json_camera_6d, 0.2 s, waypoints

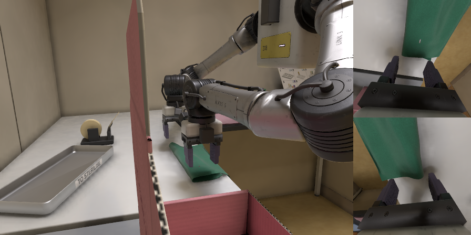R 3 57 919, 4 98 21, -97 9 -23, 71. L 66 109 667, 3 98 21, 97 -8 23, 58. Base. Camera 313, -3 -98 -21
{"right": {"position": [0.003, 0.057, 0.919], "rotation": [0.240, 0.199, -0.950, -0.970, 0.086, -0.227], "gripper": 0.071}, "left": {"position": [0.066, 0.109, 0.667], "rotation": [-0.245, -0.200, 0.949, 0.969, -0.080, 0.233], "gripper": 0.058}, "base": [0.000, 0.000, 0.000]}

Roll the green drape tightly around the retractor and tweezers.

{"right": {"position": [0.003, 0.057, 0.919], "rotation": [0.240, 0.199, -0.950, -0.970, 0.085, -0.227], "gripper": 0.071}, "left": {"position": [0.066, 0.109, 0.668], "rotation": [-0.245, -0.200, 0.949, 0.969, -0.081, 0.233], "gripper": 0.070}, "base": [0.000, 0.000, 0.000]}
